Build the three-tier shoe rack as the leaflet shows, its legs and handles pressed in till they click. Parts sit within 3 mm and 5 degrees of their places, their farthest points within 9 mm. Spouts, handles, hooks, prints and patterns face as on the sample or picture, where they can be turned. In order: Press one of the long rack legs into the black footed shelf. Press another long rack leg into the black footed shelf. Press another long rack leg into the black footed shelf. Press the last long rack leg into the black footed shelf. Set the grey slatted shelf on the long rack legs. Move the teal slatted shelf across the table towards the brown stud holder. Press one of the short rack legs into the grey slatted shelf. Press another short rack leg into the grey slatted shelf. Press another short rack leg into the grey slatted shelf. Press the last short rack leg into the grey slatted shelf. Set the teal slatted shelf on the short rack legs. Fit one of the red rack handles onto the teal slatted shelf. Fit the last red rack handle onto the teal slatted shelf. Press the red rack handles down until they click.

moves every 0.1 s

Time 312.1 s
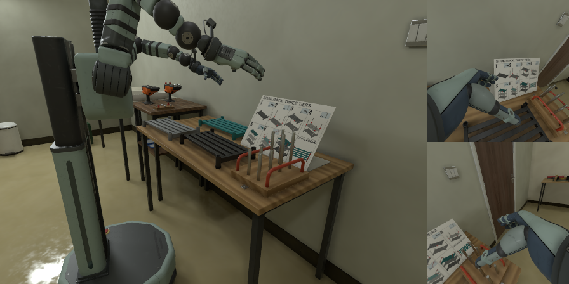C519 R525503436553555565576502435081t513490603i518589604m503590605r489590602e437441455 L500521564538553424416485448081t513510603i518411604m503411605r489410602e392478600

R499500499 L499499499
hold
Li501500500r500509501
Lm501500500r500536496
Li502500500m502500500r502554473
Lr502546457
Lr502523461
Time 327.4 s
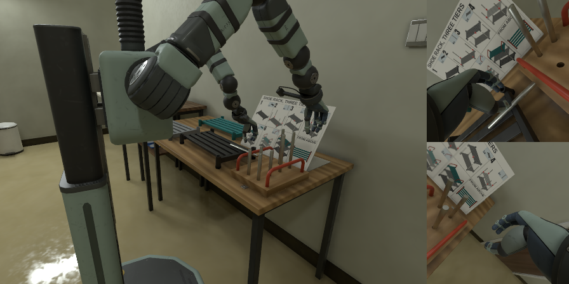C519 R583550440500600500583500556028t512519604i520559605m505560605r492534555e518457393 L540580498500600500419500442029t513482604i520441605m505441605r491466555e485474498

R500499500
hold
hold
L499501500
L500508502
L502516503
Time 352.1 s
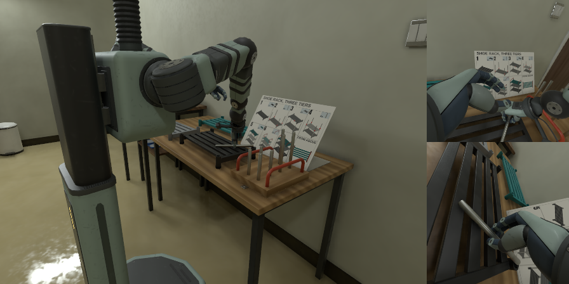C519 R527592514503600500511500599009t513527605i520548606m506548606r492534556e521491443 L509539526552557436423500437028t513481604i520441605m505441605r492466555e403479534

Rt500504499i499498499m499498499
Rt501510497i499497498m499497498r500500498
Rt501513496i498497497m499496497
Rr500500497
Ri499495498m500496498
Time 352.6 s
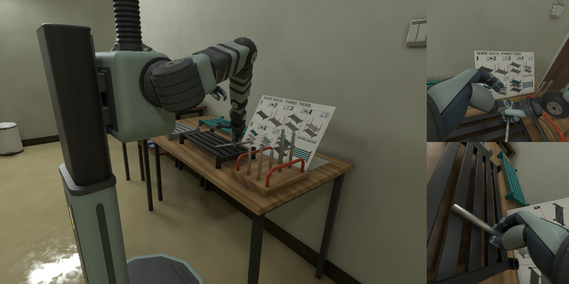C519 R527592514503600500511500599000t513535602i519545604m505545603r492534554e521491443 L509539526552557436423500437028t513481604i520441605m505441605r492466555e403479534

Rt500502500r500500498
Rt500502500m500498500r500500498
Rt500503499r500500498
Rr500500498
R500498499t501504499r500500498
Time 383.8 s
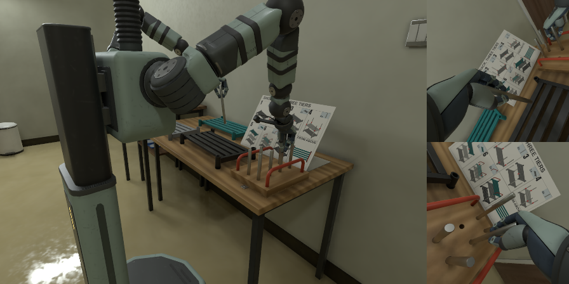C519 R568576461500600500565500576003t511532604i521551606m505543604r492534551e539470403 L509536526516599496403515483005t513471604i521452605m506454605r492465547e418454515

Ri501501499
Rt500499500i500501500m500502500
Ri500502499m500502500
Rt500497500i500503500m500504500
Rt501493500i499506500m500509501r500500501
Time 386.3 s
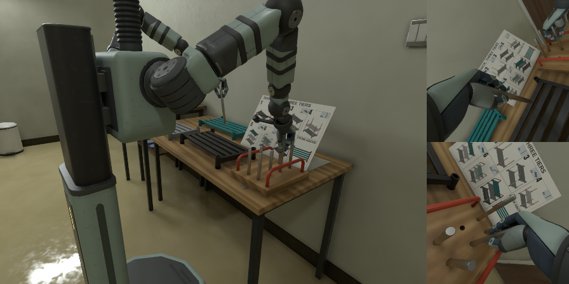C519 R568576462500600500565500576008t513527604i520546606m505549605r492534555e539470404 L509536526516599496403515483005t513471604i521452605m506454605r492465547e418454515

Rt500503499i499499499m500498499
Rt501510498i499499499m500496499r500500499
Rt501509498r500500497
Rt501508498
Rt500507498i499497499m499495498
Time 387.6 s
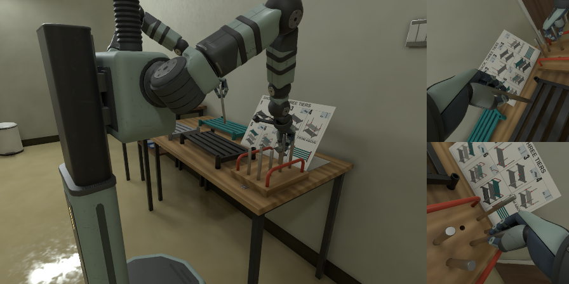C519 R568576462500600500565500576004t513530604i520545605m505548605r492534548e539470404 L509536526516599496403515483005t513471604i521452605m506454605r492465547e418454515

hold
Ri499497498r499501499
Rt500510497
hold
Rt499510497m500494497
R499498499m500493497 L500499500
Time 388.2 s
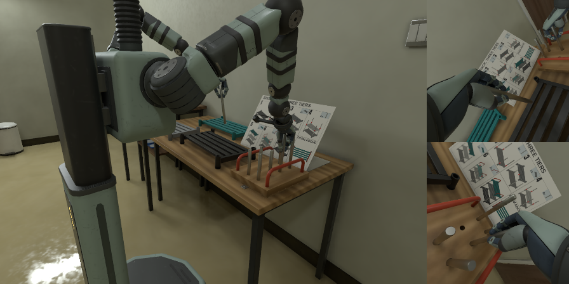C519 R568576462500600500565500576004t513530604i519545605m505549605r491536547e539470404 L509536526516599496403515483005t513471604i521452605m506454605r492465547e418454515

R499489499 L501498502
R500478499 L501498503501499501500
R500466500 L501497505501498501500
R499459499 L502496505500497501500
R499456499 L502497506500497501500
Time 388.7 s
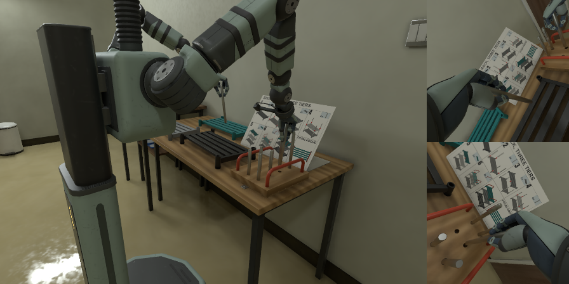C519 R568565462500600500565500576004t513530604i519545605m505549605r491536547e533462400 L510535528515599497403514481005t513471604i521452605m506454605r492465547e419454514

R500456500501499500500 L502497507500497501500
R500460502 L502497507500497501500
R500466504 L502497505500498501500
R501472507 L502497505500498501500
R501479508 L502498504500498501500
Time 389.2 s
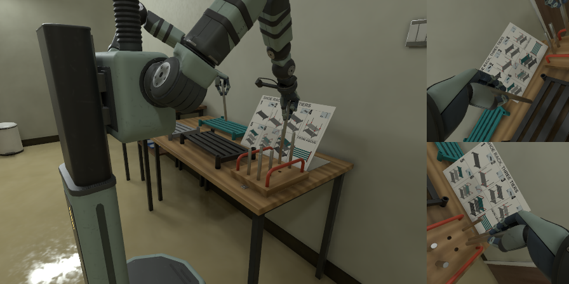C519 R568544463500600501565499576004t513530604i519545605m505549605r491536547e525453394 L512534532513599498404512476005t513471604i521452605m506454605r492465547e421453514

R500488505
L500499500
hold
hold
B501503500
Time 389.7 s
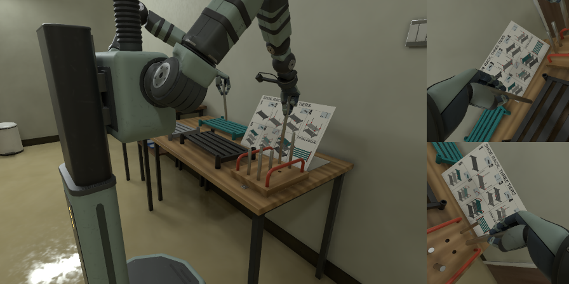C519 R568541465500600501565500576004t513530604i519545605m505549605r491536547e524452394 L512534533512599498404511475005t513471604i521452605m506454605r492465547e422453513

B502514500
B505528500
R497499503 B507542500
Ri500498500 B509551500
B509556499
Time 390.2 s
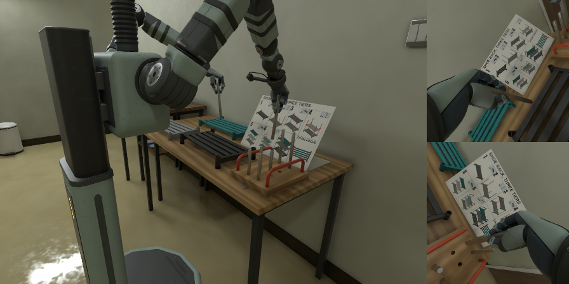C519 R560541479500600501565500576004t513530604i520545605m505549605r491536547e516452409 L504534547512599498404511475005t513471604i521452605m506454605r492465547e414453528

B509556499
B508551499
B507542500
B505530500
Rm499492496 B503515500
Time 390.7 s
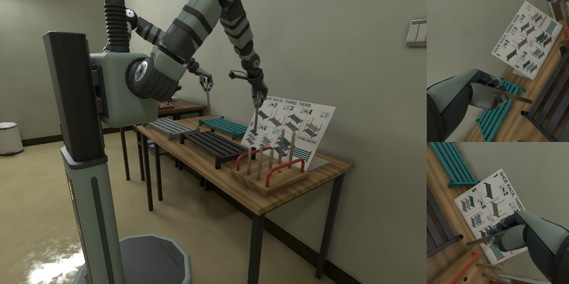C519 R547541501500600500565500576004t513530604i520545605m505549605r491536547e503452430 L491534570513599497404512475005t513471604i521452605m506454605r492465547e402453550

hold
hold
hold
hold
hold
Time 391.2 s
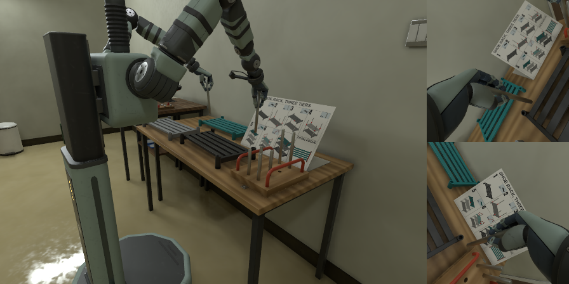C519 R548541501500600501565499576004t513530604i520545605m504549605r491536547e503452431 L492533569512599498404511475005t513471604i521452605m506454605r492465547e401453550

hold
hold
hold
hold
R499500500 L500501500
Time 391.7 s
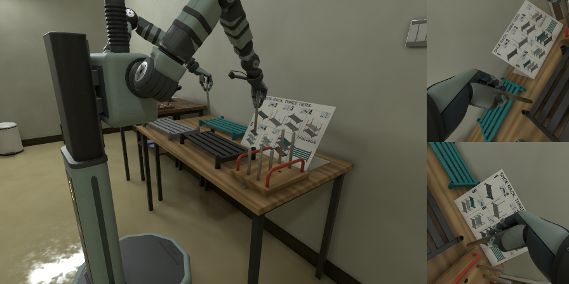C519 R547541501500600501565500576004t513530604i520545605m504549605r491536547e503452431 L492534570512599498404511475005t513471604i521452605m506454605r492465547e401453551

R500506503 L502509507500497501500
R501514507 L506518516501494503500
R502521511 L511528523501491504500
R502524512 L513534527501489505500
R502523512500501500500 L512533527502489505500
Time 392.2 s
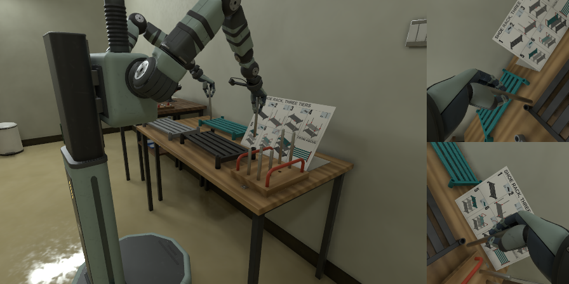C519 R548549506500600500565500576004t513530604i520545605m504549605r491536547e507457438 L496545579507600500407506464005t513471604i521452605m506454605r492465547e412459553

R501521511 L510529524502490504500
R500518509 L508524519501492503500t501491497i498505499r500499500
R500514507 L506519515501493503500
R499507503 L503510508501496502500
R499502500 L501502502
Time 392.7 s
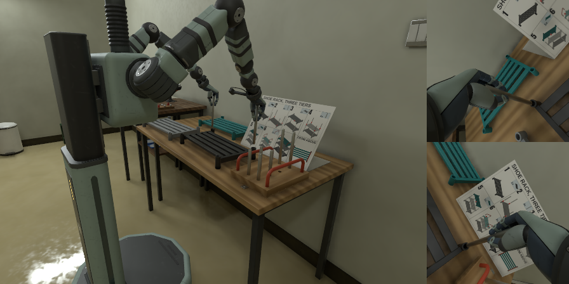C519 R549558511500600500565500576004t513530604i520545605m504549605r491536547e510462444 L500557589500600502413501451006t514471604i520452606m506454605r491464547e424467555

hold
hold
hold
hold
Rt498509497m500492496
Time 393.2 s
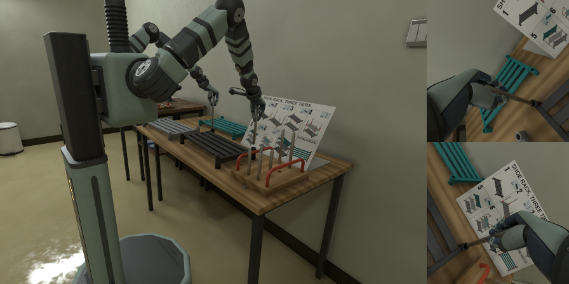C519 R549558511500600500565500576004t513530604i520545605m504549605r491536547e510462444 L500557589500600503413501451006t514471604i520452606m506454605r492464547e424467555

hold
hold
R499503499 L499504498
R499507499t498508497 L499508496
R500510499t498506498i500499500m500494497 L499511496
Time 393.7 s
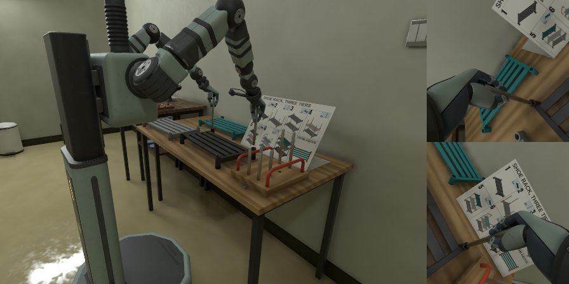C519 R549560510500600500565500576004t512530604i520545605m505549605r491536547e510463445 L500559588500600503413501451006t514471604i520452606m506454605r492464547e425468555

R500510499 L499511496t499491498
R499510499 L498511498
R499509499 L498512499
R499509498 L498513503t501489497i499506498
R500508497 L498513505t502489496i499507497
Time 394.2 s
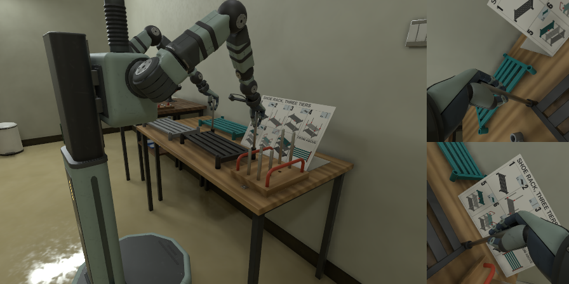C519 R549565510500600500565500576004t512530604i520544605m505549605r491536547e512466447 L500564588500600503413502451005t511470605i520452606m506455604r492464547e426470556

R500505497
R499501499 Li498508497m500501500
L497504499i498508497
hold
hold
L498501500
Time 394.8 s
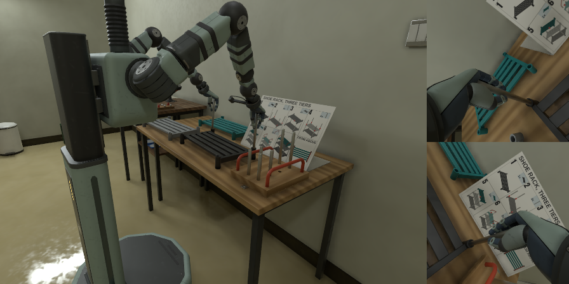C519 R549567509500600500565500576004t512530604i520544605m505549605r491536547e513467447 L500565589501600503413502452003t511469604i520452605m506456604r492464547e427471557

L498497500t504490497i498509497
Rt500507498 L499491500
L499486499t504492497i498508497m500500501
L500485498t504493498m500499501
L499489498
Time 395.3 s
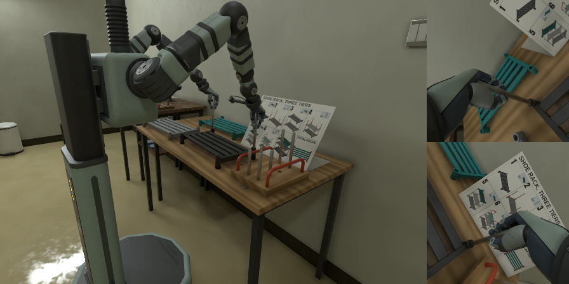C519 R549567510500600500565500576004t512530604i520544605m505549605r491536547e513467446 L500561589500600503413501451004t512470604i520451606m506456605r492464547e425469555

hold
L499498500
hold
hold
hold
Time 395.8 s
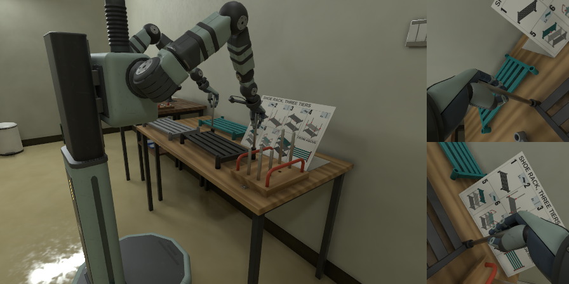C519 R549567510500600500565500576004t512530604i520544605m505549605r491536547e513467446 L500559589500600503413501451005t513471604i520451606m505456605r492464547e425468555

hold
hold
L500503500
L501508501
L501510501
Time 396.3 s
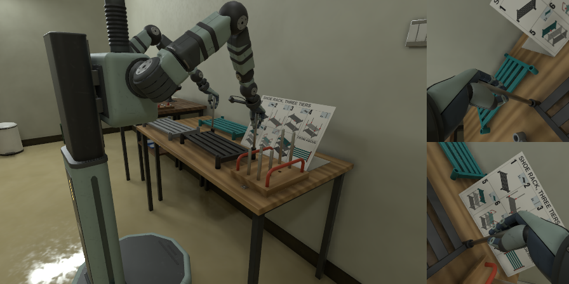C519 R549567510500600500565500576004t512530604i520544605m505549605r491536547e513467446 L500562590500600503413501451005t513471604i520451606m505455605r492464547e426469555

L500510500
L499510499
L499510499
L497509499
L496508498
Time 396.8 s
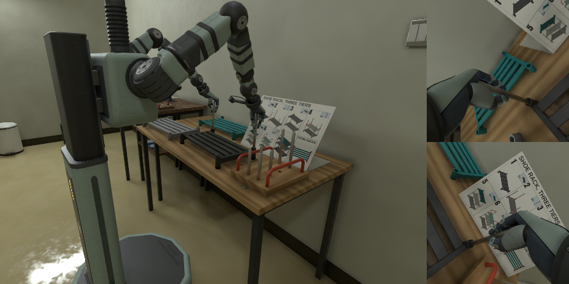C519 R549567510500600500565500576004t512530604i520544605m505549605r491536547e513467446 L500567589500600503413501451005t513471604i520451605m505455605r492464547e427472557

L497504498
hold
hold
L499502499
Rt500507498i499499499 L499505499
L499510500
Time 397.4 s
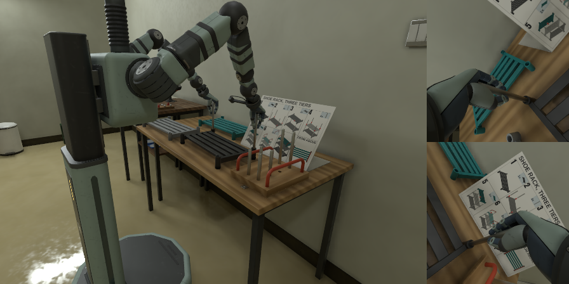C519 R549567510500600500565500576004t512530604i520544605m505549605r491536547e513467446 L500569589500600503413501451005t513471604i520452605m506455605r492464547e428473557

L499514499
L499518499i499507498m499503498
R500500500 L498520499t503490497m499504498
R501501501499500500500 L497522499t502488496i499505498
R501501501 L497523499t502487496
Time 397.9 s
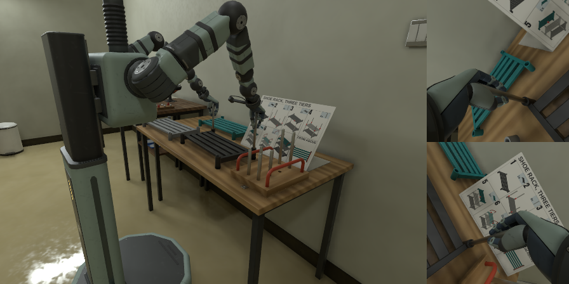C519 R549566509500600501565499576004t512530604i520545605m505549605r491536547e513467447 L500572589502600504413503451004t511473605i520454605m505458604r492464547e430476558

L496523500
Lm500501499
hold
hold
R500503502t500508497 L494518499
